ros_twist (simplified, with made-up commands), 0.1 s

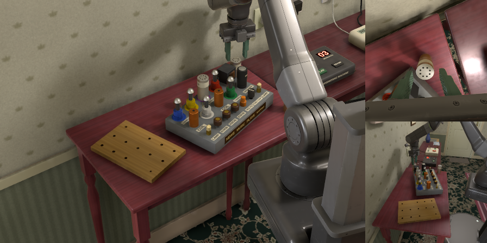R 672 -28 898, 0 1 -100, 0 -100 -1, 49. Camera -954 607 2025, 75 -20 -63, -28 -96 -3

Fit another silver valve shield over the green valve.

twist: {linear: {x: 0.000, y: 0.009, z: -0.034}, angular: {x: 0.00, y: 0.00, z: 0.00}}
gripper: {position: 0.049}
